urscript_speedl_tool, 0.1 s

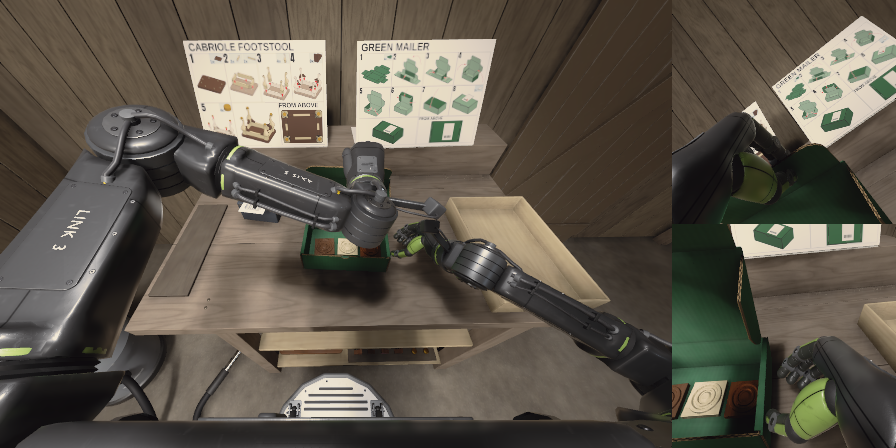R 160 478 346, -57 78 24, 39 -1 92, 39, tips 14 20 124, 21 74 125, 4 74 125, -12 75 121, -28 77 109. L 71 299 422, 4 72 69, -4 70 -72, 0, tips 15 -39 123, 21 -50 125, 6 -51 125, -13 -51 122, -28 -53 110. Base. Head 0 49. Camera 1409, 0 75 66, 100 0 0

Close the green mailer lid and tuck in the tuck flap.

speedl(in_tool([0.000, 0.000, 0.000, 0.00, 0.00, 0.00]), a=5) # right
rq_move(144) # right
set_thumb([0.000, 0.000, 0.000]) # right
set_index([0.000, 0.000, 0.000]) # right
set_middle([0.000, 0.000, 0.000]) # right
set_ring([0.000, 0.000, 0.000]) # right
set_little([0.000, 0.000, 0.000]) # right
speedl(in_tool([0.000, 0.025, 0.013, 0.65, -0.01, 0.01]), a=5) # left
rq_move(255) # left
set_thumb([0.000, 0.000, 0.000]) # left
set_index([0.000, 0.000, 0.000]) # left
set_middle([0.000, 0.000, 0.000]) # left
set_ring([0.000, 0.000, 0.000]) # left
set_little([0.009, -0.005, -0.003]) # left
set_base([0.000, 0.000, 0.00])
set_head([0.00, 0.00])
